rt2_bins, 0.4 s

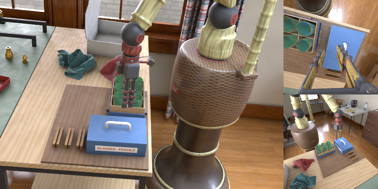R 524 190 940, 0 0 -100, 7 100 0, 40. Camera 928 1211 1729, -34 -75 -57, -93 35 11

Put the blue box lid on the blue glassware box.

0 157 160 115 127 129 83 178
